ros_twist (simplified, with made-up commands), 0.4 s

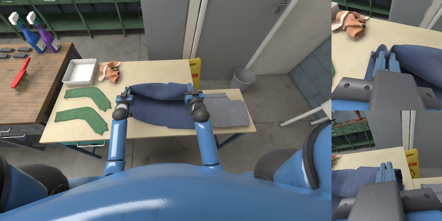R 581 -173 1003, 98 8 -18, 8 -100 0, 2. L 618 204 931, 94 -2 -35, -2 -100 0, 11. Base. Camera 95 -4 1606, 48 -3 -88, -6 -100 0

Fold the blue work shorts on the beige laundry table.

right_twist: {linear: {x: -0.103, y: -0.001, z: -0.096}, angular: {x: 0.00, y: 0.04, z: 0.02}}
right_gripper: {position: 0.000}
left_twist: {linear: {x: -0.055, y: 0.001, z: -0.046}, angular: {x: 0.00, y: 0.06, z: 0.00}}
left_gripper: {position: 0.006}
cmd_vel: {linear: {x: 0.000, y: 0.000}, angular: {z: 0.000}}
